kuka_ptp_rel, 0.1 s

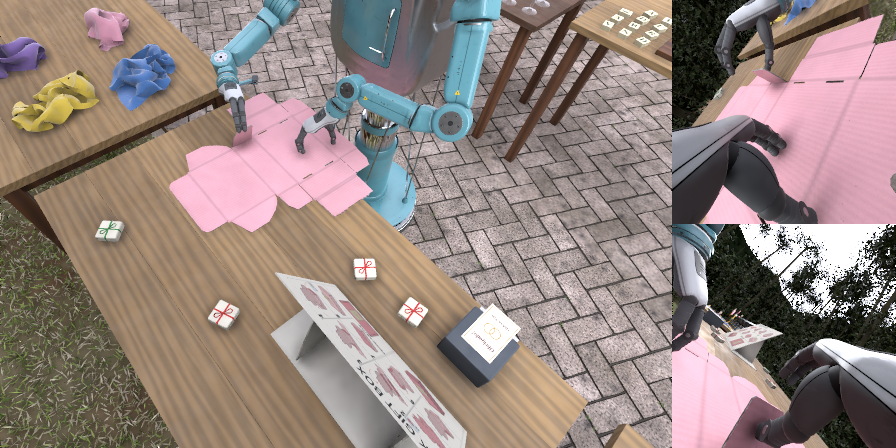R joints 26 22 -27 66 118 -50 -98, 517 -89 865, 31 64 -71, 30 64 71, 63, tips 15 7 124, 21 86 125, 4 85 125. L joints 27 28 -69 112 7 -71 48, 346 49 801, -6 4 -100, -90 44 7, 83, tips 15 2 124, 21 -96 125, 4 -96 125. Torso joints 366. Base. Camera 900 717 1669, -39 -39 -83, -75 65 4

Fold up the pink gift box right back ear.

R: PTP_REL {A1 0.26, A2 -1.52, A3 -0.09, A4 -1.71, A5 -0.28, A6 0.13, A7 -1.26}
R: GRIP(61.1)
L: GRIP(83.0)
